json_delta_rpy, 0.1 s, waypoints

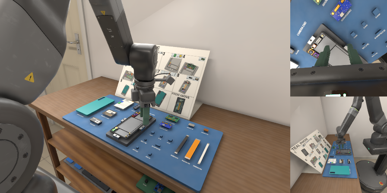R 497 21 54, 0 0 -100, -76 -66 0, 42. Camera 44 -223 384, 80 43 -43, 48 -88 1

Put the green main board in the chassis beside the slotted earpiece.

{"arm": {"position": {"x": 36.6, "y": -25.7, "z": 0.0}, "rotation": {"roll": 0.0, "pitch": 0.1, "yaw": -17.0}}}
